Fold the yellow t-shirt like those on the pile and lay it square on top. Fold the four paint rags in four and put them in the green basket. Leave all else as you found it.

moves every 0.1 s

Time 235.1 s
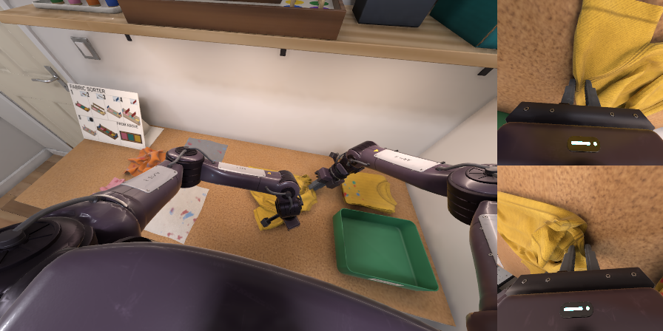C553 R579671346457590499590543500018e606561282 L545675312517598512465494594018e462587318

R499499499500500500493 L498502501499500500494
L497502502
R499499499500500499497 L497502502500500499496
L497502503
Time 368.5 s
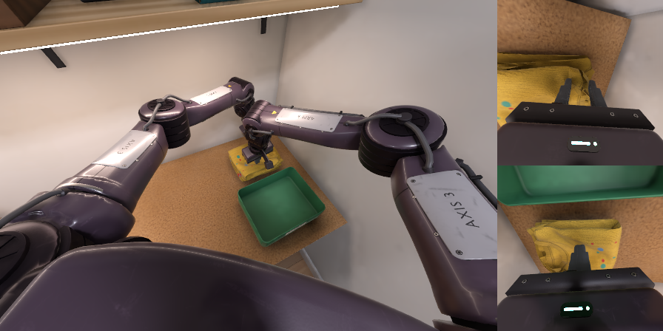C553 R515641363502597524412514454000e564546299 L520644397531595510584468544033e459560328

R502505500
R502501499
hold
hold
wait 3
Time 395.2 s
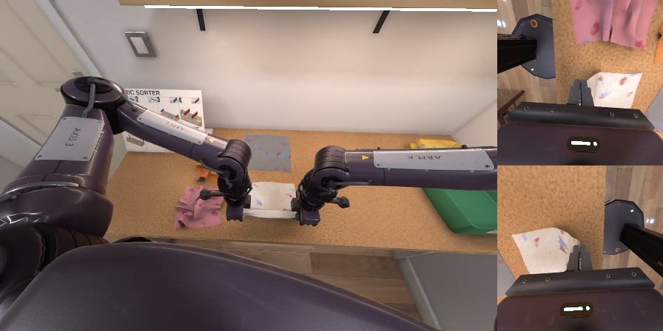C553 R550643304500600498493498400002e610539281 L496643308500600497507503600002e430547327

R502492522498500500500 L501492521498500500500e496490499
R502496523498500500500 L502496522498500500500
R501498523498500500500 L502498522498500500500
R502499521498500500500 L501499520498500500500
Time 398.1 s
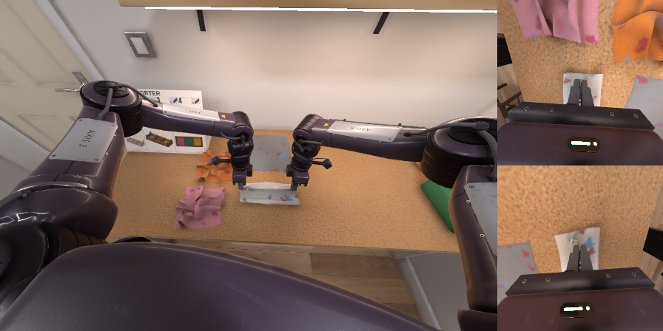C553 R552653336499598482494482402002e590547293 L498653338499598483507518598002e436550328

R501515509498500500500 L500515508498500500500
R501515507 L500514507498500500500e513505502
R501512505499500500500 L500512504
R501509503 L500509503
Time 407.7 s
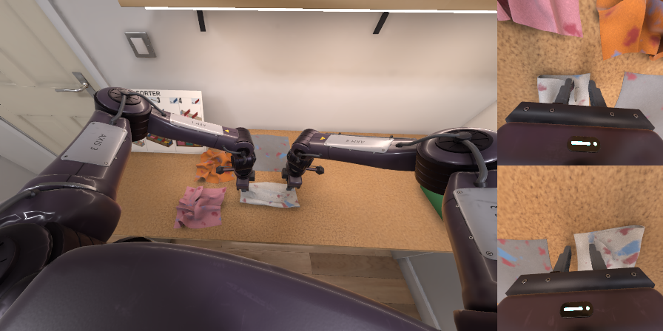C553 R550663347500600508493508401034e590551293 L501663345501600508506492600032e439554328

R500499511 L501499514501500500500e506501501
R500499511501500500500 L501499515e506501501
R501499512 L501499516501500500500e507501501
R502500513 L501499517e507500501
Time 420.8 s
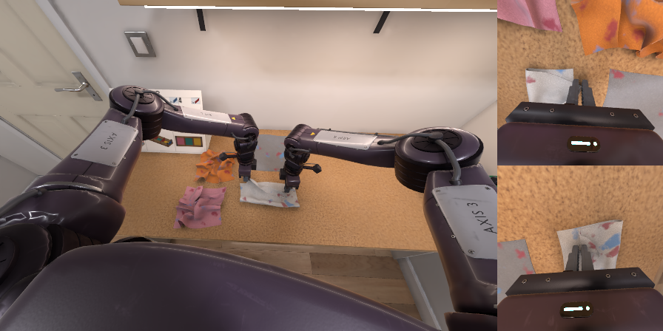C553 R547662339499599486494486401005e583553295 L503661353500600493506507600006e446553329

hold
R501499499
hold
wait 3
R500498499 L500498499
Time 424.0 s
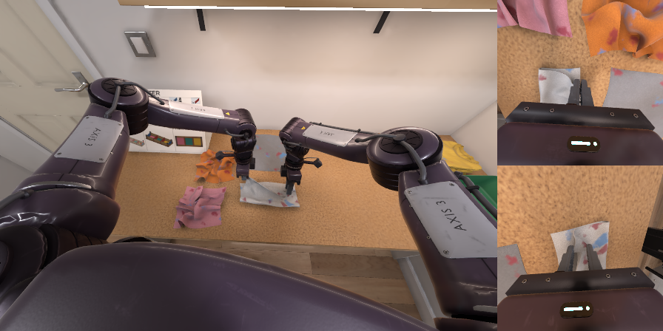C553 R548660336498594466494466406024e571556298 L501653350500600496506504600002e440549328

R498503495494500501500e470511502
R499501496496500501500e476508501
R500501497497500500500e480507499
Re487506500
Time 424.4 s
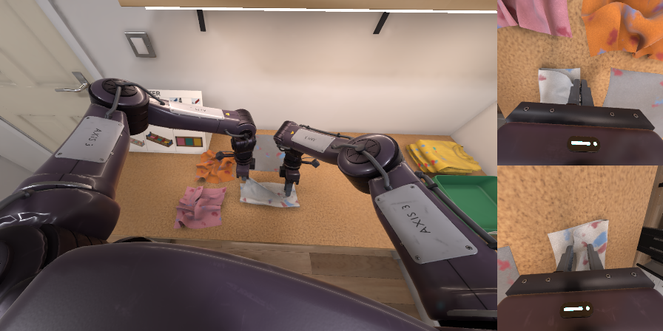C553 R547661336497591459494459409027e562560298 L501654350500600496507504600002e440549328

R501499497499500500500
hold
hold
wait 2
R501500496
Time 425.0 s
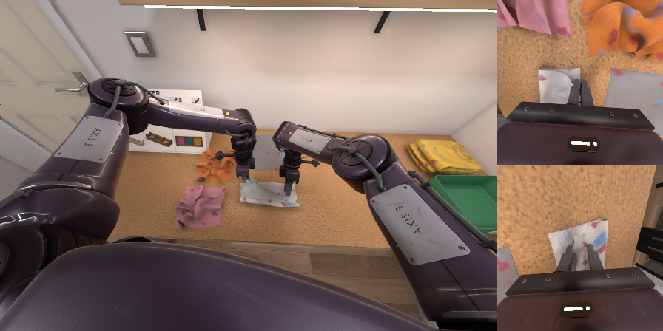C553 R547661336497591458494458410027e560560298 L501653350500600496506504600002e440549328

R501500495
hold
R501499495
hold
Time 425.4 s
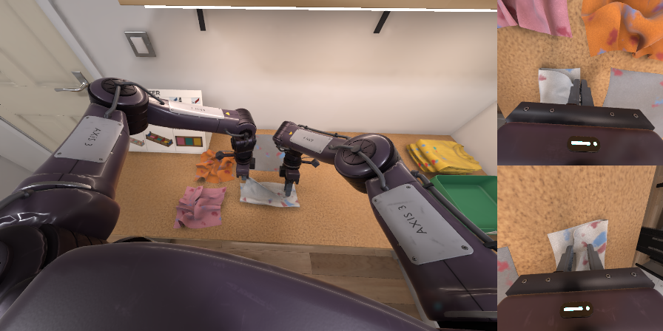C553 R547661335497591458494458410027e561560298 L501653350500600496506504600002e440549328

hold
R501500497500500500495
hold
hold
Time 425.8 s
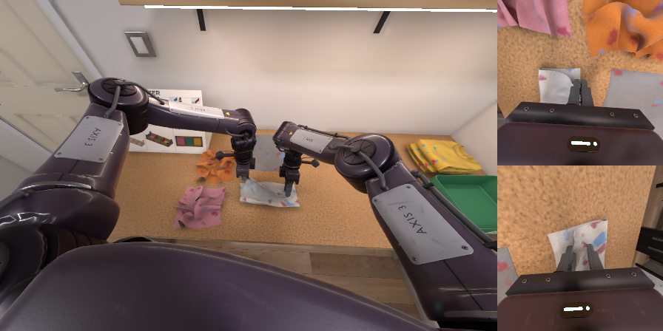C553 R547661335497591458494458410022e561560298 L501653350500600496506504600002e440549328

hold
R501499497500500500495
hold
R501499497500500500494
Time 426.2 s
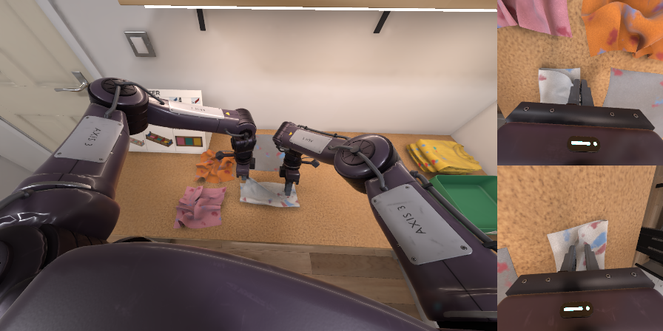C553 R547661335497591458494458410017e561560298 L501653350500600496506504600002e440549328

R501499498
R501500500501500500497
R500500500
R500500499500500500495
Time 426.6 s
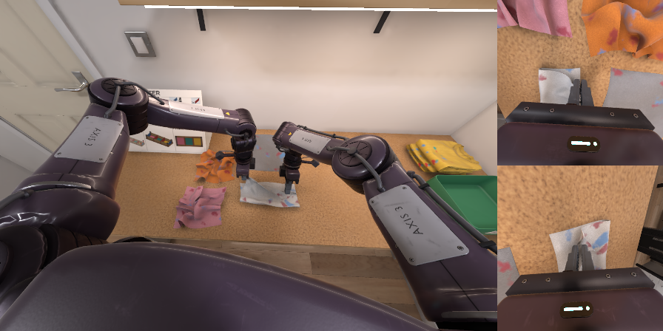C553 R547662336497591458494458409006e560561298 L501653350500600496506504600002e440549328

R501500499e492503499
R501500500e494500500
Re494504499
R501499498
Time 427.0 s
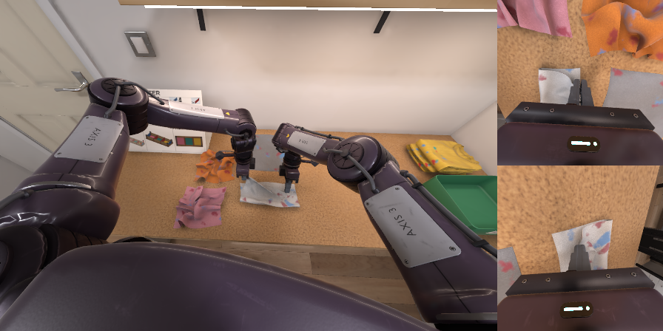C553 R548662337497591458494458410000e558561298 L501653350500600496506504600002e440549328

Re493508498
hold
R500499497
hold
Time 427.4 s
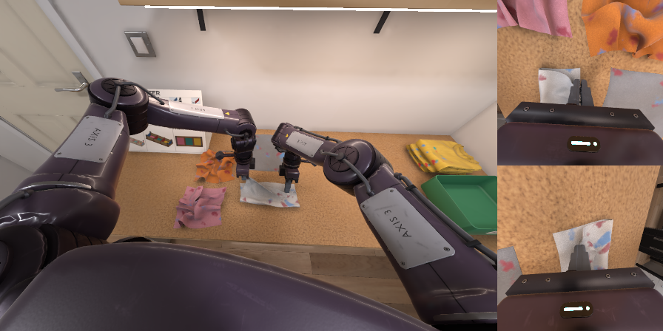C553 R547662337497591458494458410000e557563298 L501653350500600496506504600002e440549328

hold
hold
hold
R501499496501500500500
R501498496502499500510
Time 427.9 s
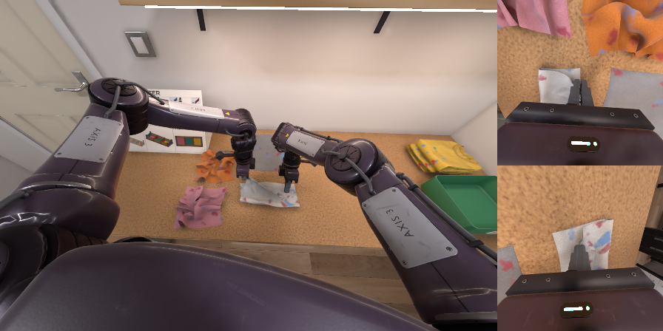C553 R547662337497591459494459409000e557562298 L501653350500600496506504600002e440549328

R502496495503497500507
R502493494505496501509
R502491495507494501500
R501490496508492500504
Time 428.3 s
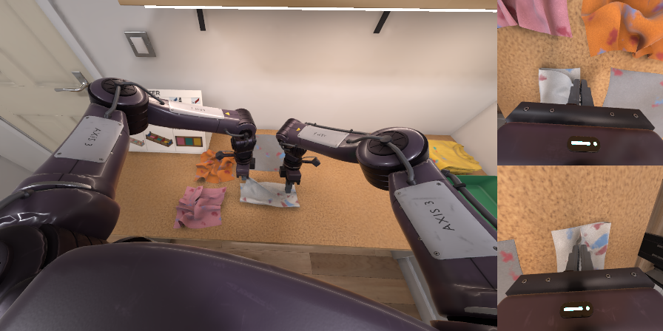C553 R548660336500594467502467406004e569556298 L501653350500600496506504600002e440549328

R500491495509491500500
R500493495509489502514
R501495494508488502500
R501496495507488502504
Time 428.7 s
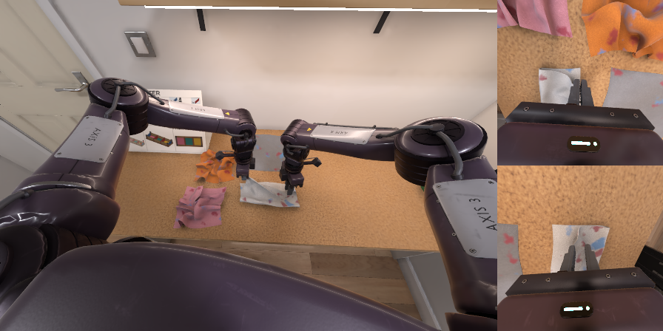C553 R548657335503598479519479404022e581549297 L501653350500600496506504600002e440549328

R502496495506487503500
R502496495507487503505
R502497495507487502500
R502498495507487502504
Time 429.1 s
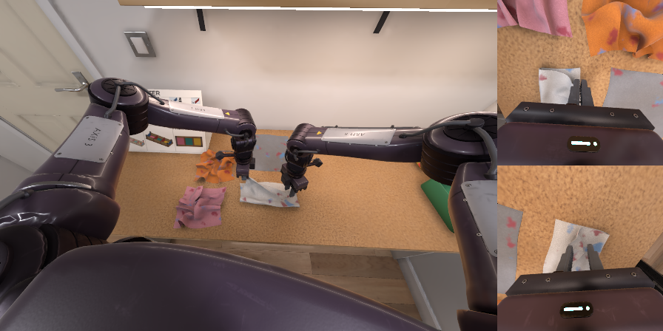C553 R548656333502600490539490408031e588545294 L501653350500600496506504600002e440549328

R502499495506488502500
R502498496505490502500e508494496
R502499497504492502500e506494497
R501499497504494502503
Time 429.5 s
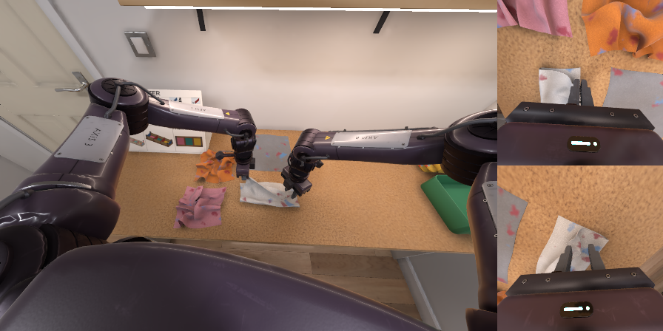C553 R549656332500600498552498414034e593542292 L501654350500600496506504600002e440549328

R501499498503496501500
R501500498501497500500
hold
R500499499
hold
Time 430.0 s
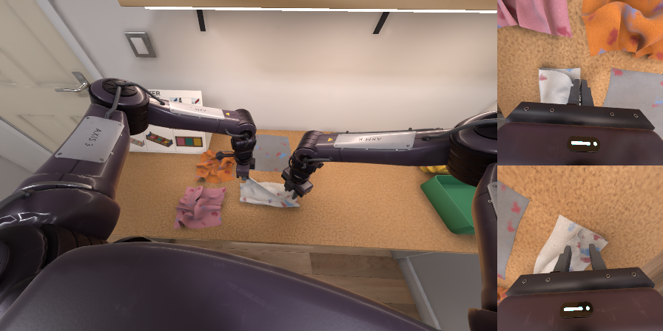C553 R549656332500600500555500416034e594542291 L501654350500600496506504600002e440549328

hold
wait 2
R500499500
R499500501
R499500500
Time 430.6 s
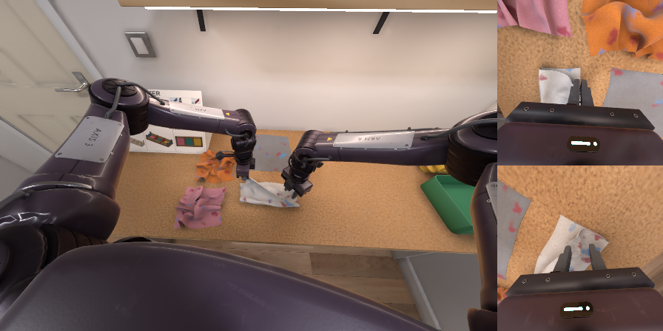C553 R549656332500600500555500416034e594542291 L501654350500600496506504600002e440549328

hold
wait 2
R500501499
R500503498
R500504498
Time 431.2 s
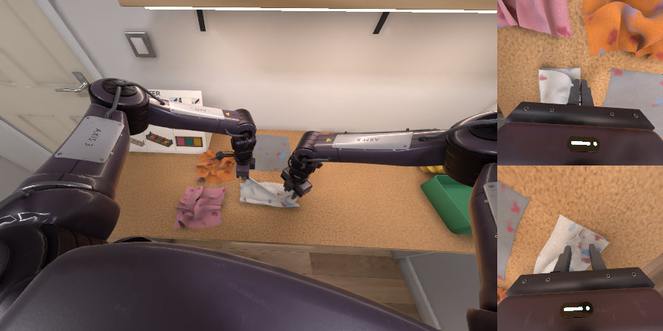C553 R549657332500600500555500416034e593542291 L501654350500600496506504600002e440549328

R499506498
R499508498
R499509497
R499508497
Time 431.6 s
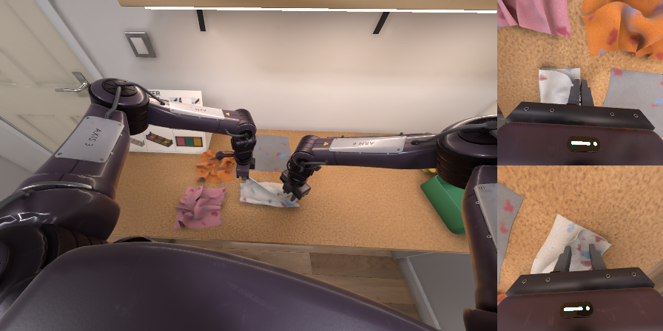C553 R549661331500600500555500416034e593545292 L501654350500600496506504600002e440549328

R499506498
R499505498
R500503498
R500502499
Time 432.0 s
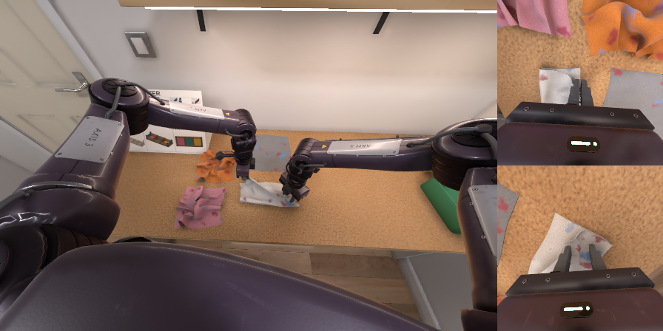C553 R548663331500600500555500416034e592546292 L501654350500600496506504600002e440549328

hold
hold
hold
R500499498501500500494
hold
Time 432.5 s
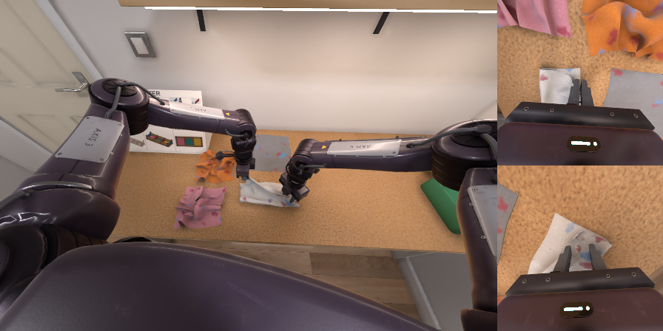C553 R548663331500600500555500416034e592547292 L501654350500600496506504600002e440549328

R501499499
hold
hold
hold
R500499499500500500495
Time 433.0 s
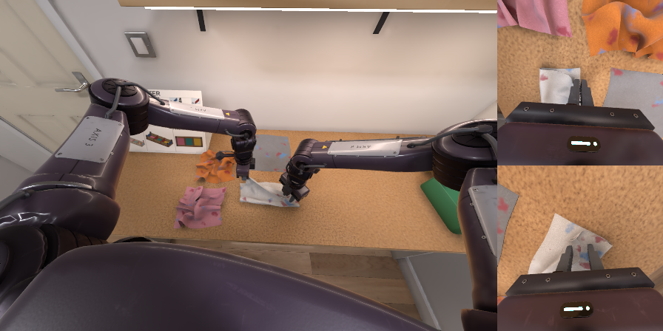C553 R548663331500600500555501416028e593547292 L501654350500600496506504600002e440549328

R500499500
R499499500500500500494
R499500500
R499500501500500500494
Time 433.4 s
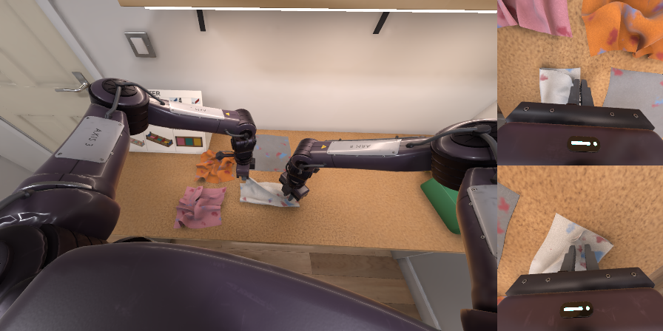C553 R548663331500600500555500416017e592547292 L501654350500600496506504600002e440549328

R498499501
R498499501500500500497
hold
R499499500500500500495
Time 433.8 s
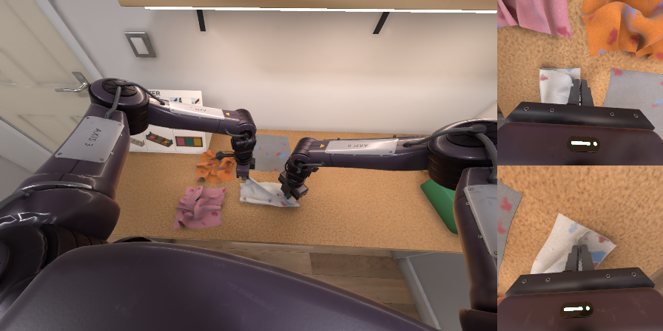C553 R547663332500600500555500416006e591547293 L501654350500600496506504600002e440549328

R499499501
R499500501
R499500501
R499499501
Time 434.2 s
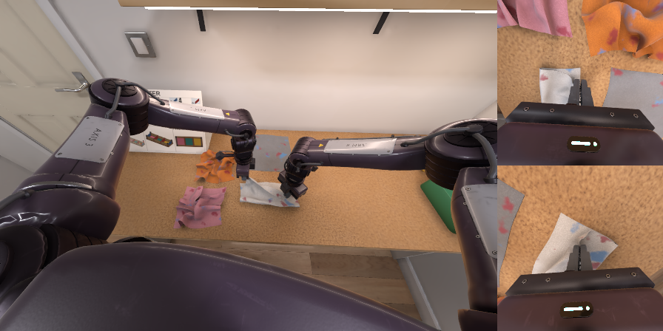C553 R547663333500600500555500416002e590547293 L501654350500600496506504600002e440549329

hold
hold
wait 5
R500499500500501500500
R500498500500502500500
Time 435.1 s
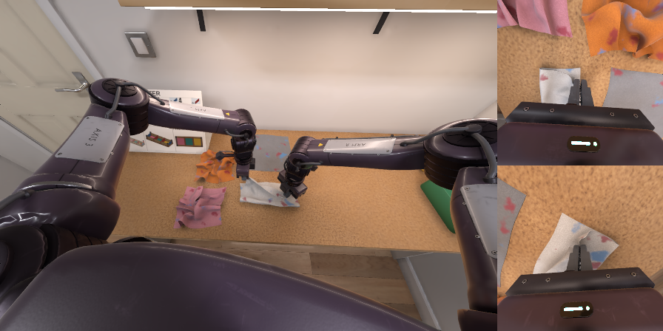C553 R547663333500600500555500416002e590547293 L501654350500600496506504600002e440549328

R500496500500505500500 L499498498
R501494500500507500500 L499497498
R502493500500509500500 L500496498
R503492501500511500500 L500495497
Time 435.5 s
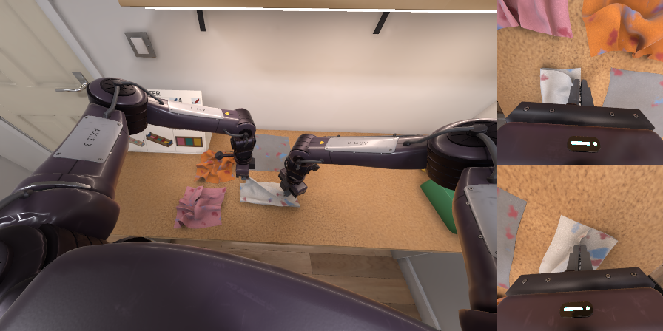C553 R547661334500600500545500411002e591547293 L501653349500600496506504600002e439549328

R503490501500513500500 L499494495
R502489500500515500500 L499494495
R502489499500515500500e503496499 L499494494
R503490499500515500500 L499493493
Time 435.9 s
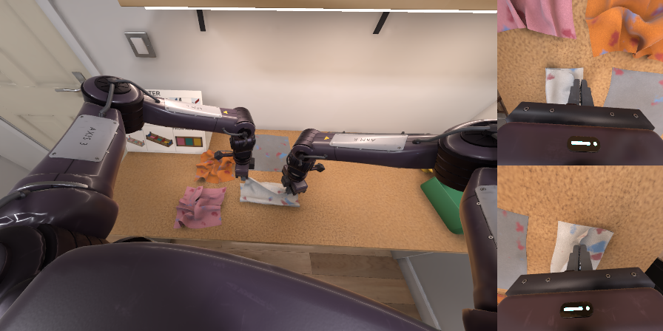C553 R548657335500600500525500403002e594546292 L500651347500600496507504600002e438548328

R503490499500515500500 L499492493
R502489498500515500500 L499492493
R502488496500515500500 L499490491501500500500
R502488495500515500500 L498489488
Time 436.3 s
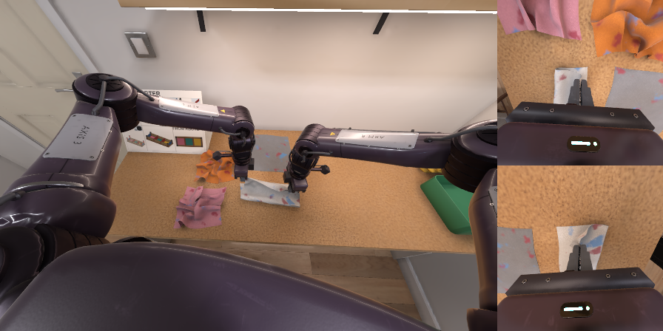C553 R549652334500600500502500400002e596545290 L500647344500600497506503600002e435546328

R502488493500515500500 L498488487501500500500
R502488492500515500500 L498487486
R502489490500515500500 L498488484501500501500
R501490490500515500500 L498489483
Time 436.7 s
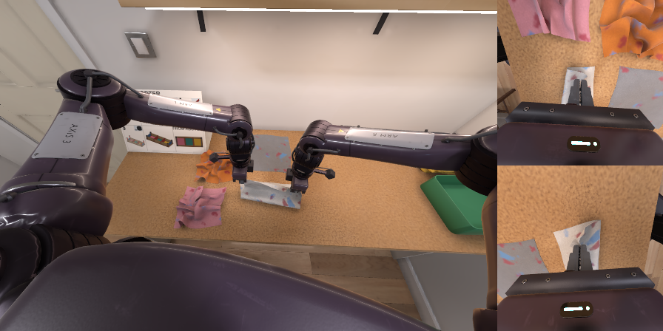C553 R550647331499600500479500402002e600544288 L499642339500600498506502600002e432544327

R501491489500515500500 L498490483501500500500
R501492488500515500500e505496496 L498492483501500500500
R501494487500513499500e506497496 L498494482502500500500e497496499
R501494486501511499500e506500496 L498495481502500500500e499495499
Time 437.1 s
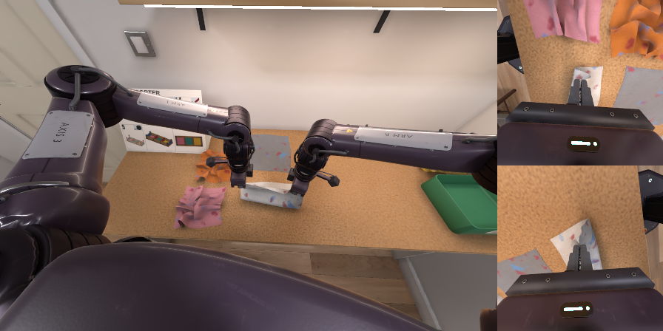C553 R550643327500600501460501408002e604542285 L498638332500600500506500600002e430542326

R500495484501510499500 L499496479502500500500e500497500
R500496483501510499500 L498498478502500500500
R500497483502509499500 L498498479502500500500
R500498483502508499500 L498499480
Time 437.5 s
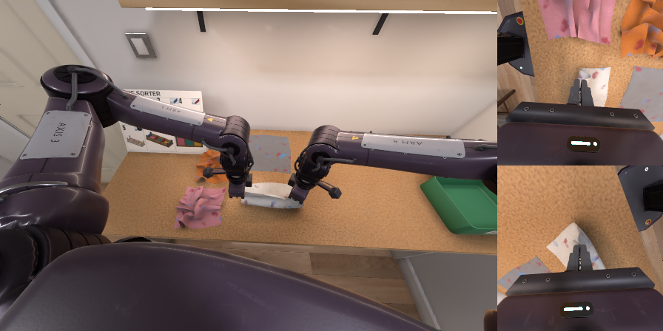C553 R550642320501600503445503417002e607543283 L497638323501600504506496600002e429542326

R500498485501507499500 L499499483501500500500e504497500
R500499488500506499500 L499499487e506493500
R500499492500504499500 L499499491501500501500e506493501
R500498495 L499499494e506493501
